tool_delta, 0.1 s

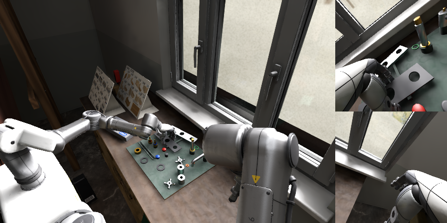R 194 466 307, 0 100 1, 96 0 27, 104, tips 9 -10 133, 25 112 135, 7 113 135, -11 113 131. L -42 880 935, 0 100 0, -80 0 -60, 55, tips 13 -14 134, 25 -85 135, 7 -85 136, -11 -84 131. Base. Camera 1690, -3 57 82, 100 5 0

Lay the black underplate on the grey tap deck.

R500500500 L500500500500500500483t501479497i499512498m500508498r500504499 B500500500
